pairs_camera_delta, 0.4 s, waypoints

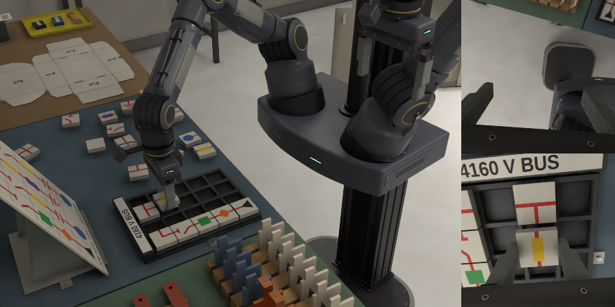R -148 98 1262, 4 82 57, -47 -49 74, 47. L 278 -129 961, 4 82 57, -60 -44 66, 110. Base. Camera 850, -4 -82 -57

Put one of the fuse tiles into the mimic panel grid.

R: position x=+0 y=+15 z=+12 rotation rx=+0.0 ry=+0.0 rz=+0.1 grip=+15 | L: position x=+0 y=+0 z=+0 rotation rx=-0.1 ry=+0.0 rz=+0.0 | base forward=+0 left=+0 turn_left=+0.0
